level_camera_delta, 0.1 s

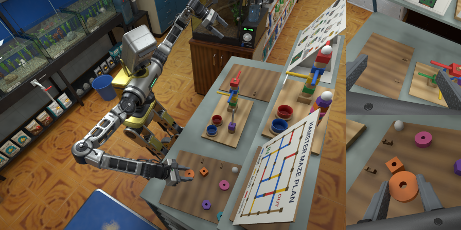R -71 919 421, 75 65 15, 20 0 -98, 42. L 185 602 1093, 72 64 -27, -35 0 -94, 110. Base. Camera 1010, -12 75 65, 99 16 0

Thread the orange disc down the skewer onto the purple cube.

R533479539500485500490 L500500500 B500500500
